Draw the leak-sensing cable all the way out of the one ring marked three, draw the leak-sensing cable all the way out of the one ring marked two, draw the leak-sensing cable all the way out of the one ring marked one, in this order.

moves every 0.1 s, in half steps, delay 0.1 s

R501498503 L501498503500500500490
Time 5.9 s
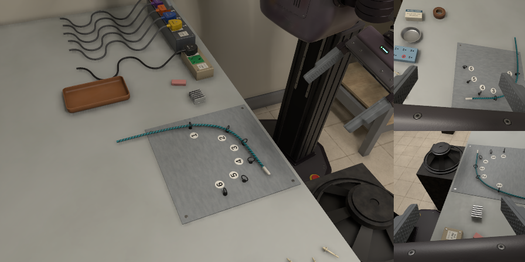C546 R493608474553558439423503436110e483584589 L552599365430568479463490592110e666577409

L494502508
L484510517499502497481
R502500501 L469520530500502496500
L455530541501504494490
L444538549500504491500
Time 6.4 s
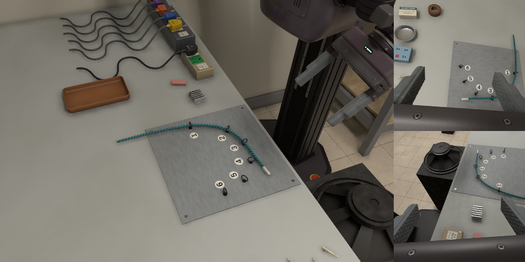C546 R493608474553558439423503436110e483584589 L547603370431570480464491593084e664577406

L436544557501504489490
L432546561501506489500
L432546561501506489490
L436544557501504489500
Re498500499 L444538549500504491500e382554441
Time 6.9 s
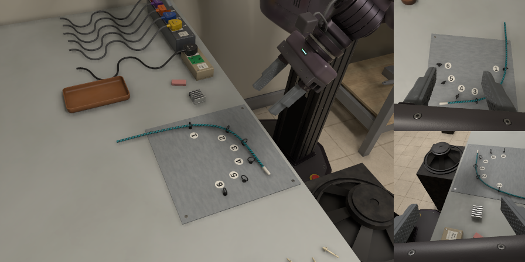C546 R493608474553558439423503436110e483584589 L529615385438576484468494594061e643585385

Re500500496 L450534545500504491491e408514464
L446538550500504491500e410492472
L439546556501504489490e396488476
L434552558501506489500e393490484
Re497504497 L434554558501506489490e397484494
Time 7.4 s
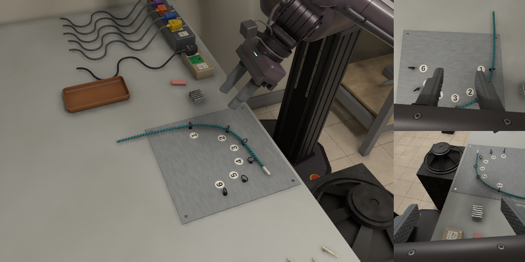C546 R493608474553558439423503436110e484584589 L513627399445582486471496596042e614590374

L435556556501506489500e400474502
L435556554501506489500e403466510
L439562551501504489500e409466515
L443566547501504489500e413472522
L452566537502504492500e426488523
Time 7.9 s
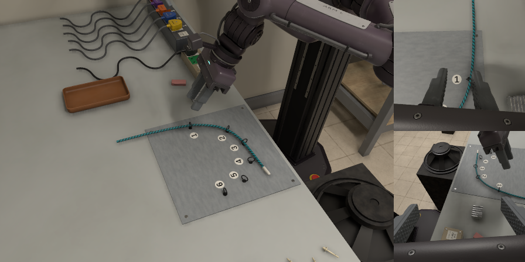C546 R492608474553558439423503436110e484585589 L494644413454588489476499597032e587583376

L463562527501504494500
L477552516503504495500
L489538506502504496500
L497520501501502498500
L502506501
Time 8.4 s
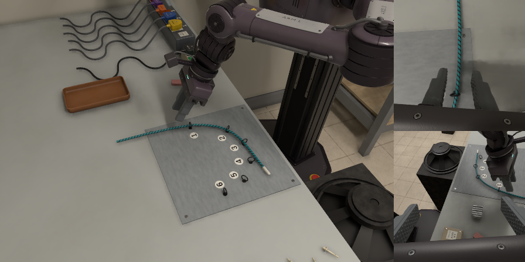C546 R492608475553558439423503436110e484584589 L486658418459591491479500598032e573584380

L502500501
hold
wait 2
L504498500
hold
L504496500
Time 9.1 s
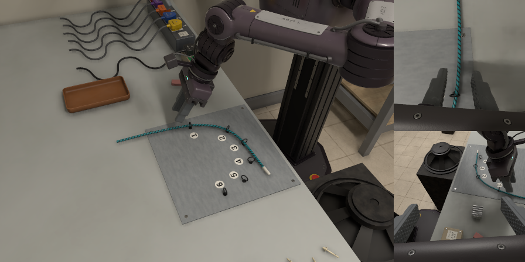C546 R492608475553558439423503436110e484584589 L486659418459591491479500598032e573584380

hold
hold
L502500501
L500504500
L496516498
L494530499
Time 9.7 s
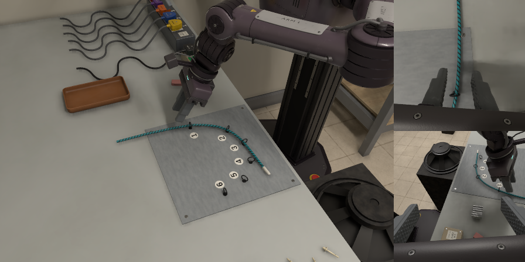C546 R492608475553558439423503436110e484584589 L486659418459591491479500598032e573584380

L494540499
L496542498499498502500
L500534500
L502520501
L502506501500500500500
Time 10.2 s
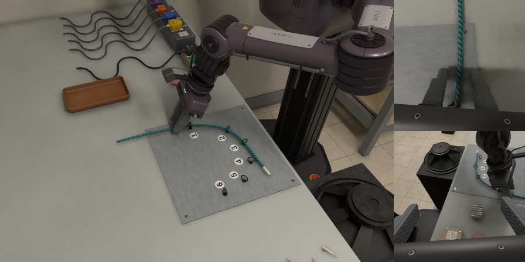C546 R492608475553558439423503436110e484584589 L484669418459591491478500598032e571589381

hold
hold
L503498499500500500468
hold
hold
hold
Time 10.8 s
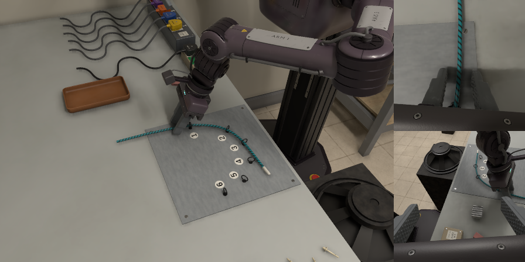C546 R492608475553558439423503436110e484584589 L484670418459591491478500598027e571590381

hold
hold
hold
hold
L492498498500496500500
L481498493501492503500
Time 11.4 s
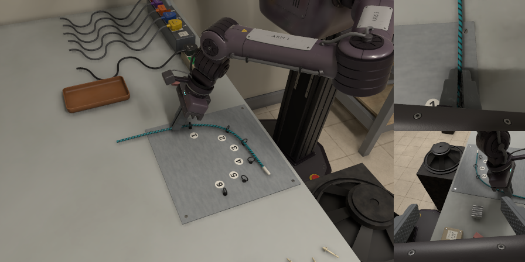C546 R492608475553558439423503436110e484584589 L484670418459591491478500598005e571590381

L469496490501488503500
L458494485499484502500
L450494479499480502500
L442494473498476504500e452496528
L438494467498474504500
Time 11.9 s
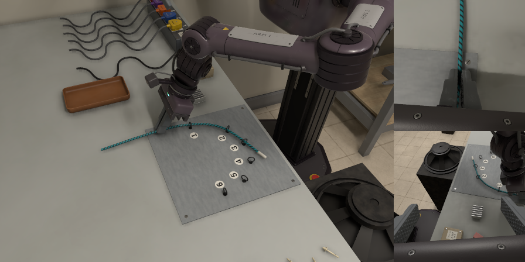C546 R492608475553558439423503436110e484584589 L473669413459590484463500593005e563590385

L438496463498474504500
L441500462498474504500
L443500461498476504500
L437496460497480507500
L452508467497484503500
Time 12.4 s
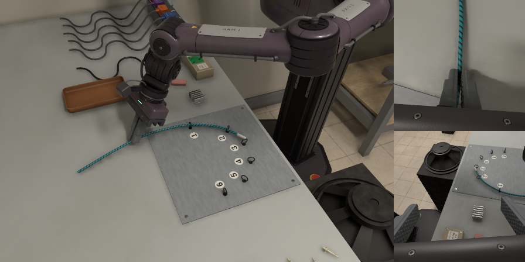C546 R493608475553558439423503436110e484584589 L456668403463589474442500582005e551590395

L472506478497488503500
L487496485498492504500
L497496492
hold
hold
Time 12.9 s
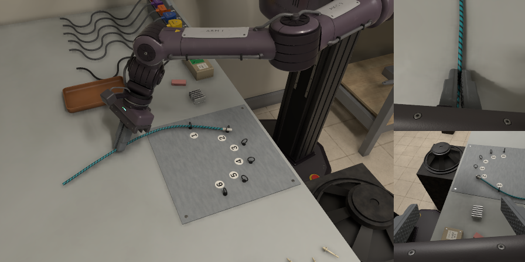C546 R493608475553558439423503436110e484584589 L450670399464588470436500577005e545592401

R500500500
L503498499500500500527
hold
hold
hold
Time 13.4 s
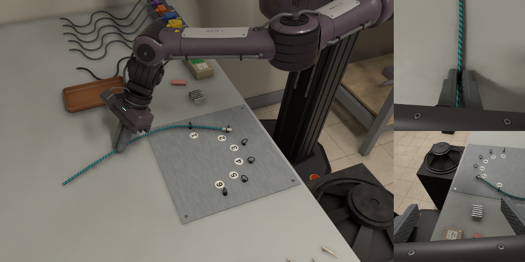C546 R492608475553558439423503436110e484584589 L450670399464588470436500577014e545592401

hold
hold
L504496502
L507484503500506500500
L513472506501512498500
